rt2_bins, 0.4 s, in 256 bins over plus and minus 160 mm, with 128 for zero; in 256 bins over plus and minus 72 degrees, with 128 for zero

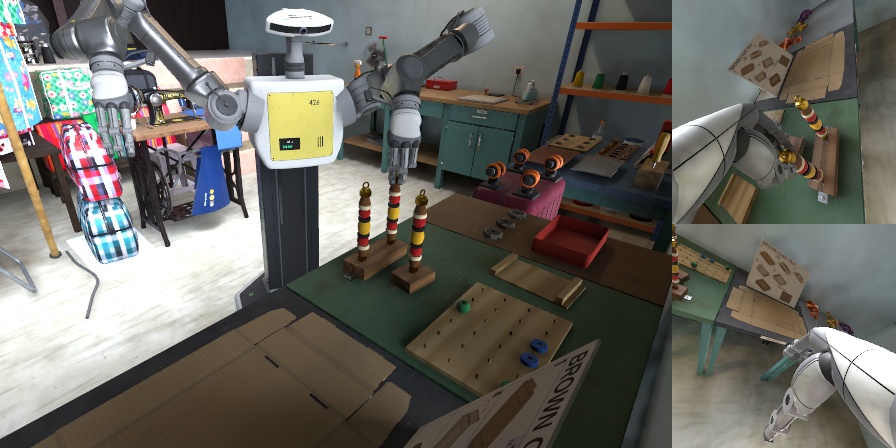R 424 -473 1079, 0 0 -100, 100 0 0, 104, tips 9 -10 133, 25 112 135, 7 113 135, -11 113 131. L 609 85 1005, -1 2 -100, -91 41 2, 17, tips 16 -34 134, 26 -67 135, 6 -66 134, -11 -46 61. Base. Camera 1363 -344 1305, -84 32 -44, 35 94 1

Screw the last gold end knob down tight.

0 128 128 128 128 128 128 0 128 128 128 128 128 128 128 128 128 128 128 128 128 128 128 128 128 61 250 128 128 128 128 128 128 129 128 129 128 128 128 128 128 128
